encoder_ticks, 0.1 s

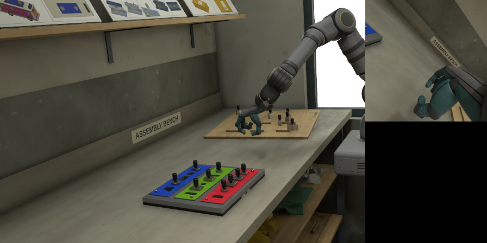R joints 0 24 56 112 -73 58 104, 422 270 71, 7 -2 -100, 98 -17 7, 13, tips 15 21 91, 14 57 92, 5 37 62. Torso joints 442. Base. Camera -131 1539 433, 52 -83 -21, -85 -51 -10
2050,2318,2686,3318,1223,2704,3233,13,15,21,91,14,57,92,5,37,62,442,0,0,2048

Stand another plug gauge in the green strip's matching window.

2185,2287,2656,3334,1232,2580,3122,13,15,21,91,14,57,92,5,37,61,442,0,0,2048
